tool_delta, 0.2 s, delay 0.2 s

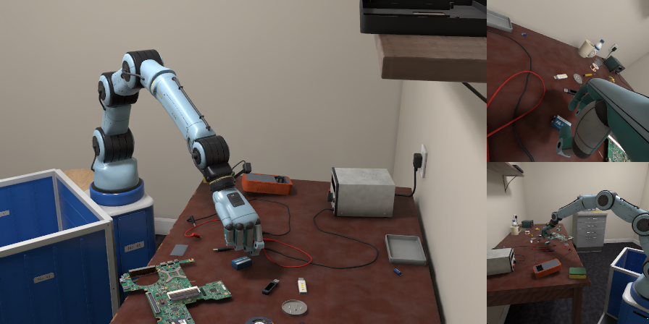R 4 727 1275, 0 100 -1, 56 0 -83, 22, tips 19 27 128, 20 82 129, 8 52 88, -11 48 78, -26 47 70. Camera 769, 0 36 93, 100 0 0

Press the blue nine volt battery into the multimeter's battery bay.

R501500503500500500499t501501500i500501500m500500500r500500500l500500501
